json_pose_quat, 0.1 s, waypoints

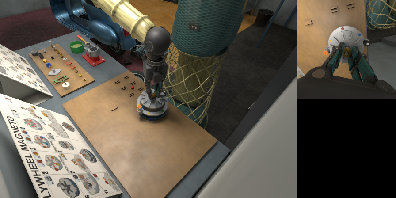R 638 -10 130, 0 0 -100, -67 74 0, 24. Base. Camera 1115 208 655, -60 -30 -74, -48 88 3
{"arm": {"position": [0.638, -0.010, 0.130], "rotation": [0.001, 0.359, -0.933, 0.001], "gripper": 0.024}, "base": [0.000, 0.000, 0.000]}

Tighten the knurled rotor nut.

{"arm": {"position": [0.637, -0.010, 0.130], "rotation": [0.001, 0.048, -0.999, 0.001], "gripper": 0.000}}
